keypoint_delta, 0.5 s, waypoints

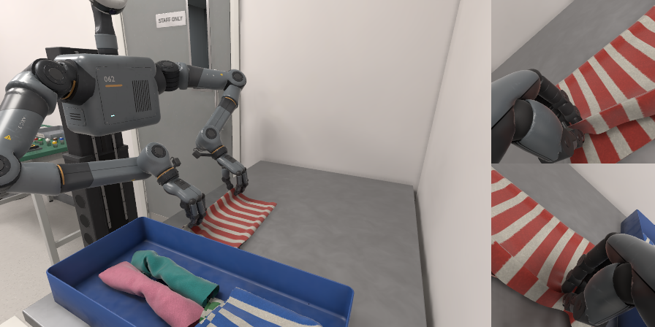R -153 422 712, 7 100 -3, 90 -8 -44, 0, tips 17 42 121, 24 56 124, 6 55 123, -13 52 121. L -42 418 907, 4 100 -2, -90 5 43, 0, tips 17 -42 121, 24 -56 123, 6 -59 124, -13 -55 121. Base. Camera 1260, 0 32 95, 100 0 0

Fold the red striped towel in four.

R523452487498499500498500501t503513494i499490496m500497498r500500500 L520457489497500502505499498t502487494i499508497m500504498r500500500 B500500500
